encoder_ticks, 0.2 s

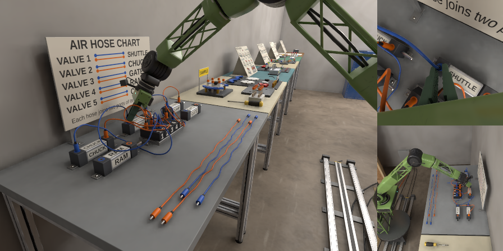R joints 2 44 84 38 36 -74, 1049 61 52, 37 35 -86, 69 -72 0, 11. Torso joints 542. Base. Camera 472 703 371, 41 -83 -37, -90 -44 1
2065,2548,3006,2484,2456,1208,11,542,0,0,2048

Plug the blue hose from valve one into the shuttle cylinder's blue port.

2063,2554,3005,2475,2452,1216,0,541,0,0,2048
